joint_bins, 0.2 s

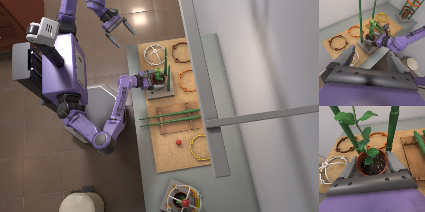R joints 119 51 68 129 21 72 66, 558 -115 108, 87 16 -47, 18 -98 0, 80. L joints 149 54 79 121 102 62 8, 412 42 309, 52 -62 -59, -76 -65 0, 94. Torso joints 612. Base. Camera 498 -697 1477, 2 30 -95, 99 -14 -2

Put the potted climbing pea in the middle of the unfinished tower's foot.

128 128 128 128 127 128 128 255 128 128 128 128 128 128 128 255 128 128 128 128
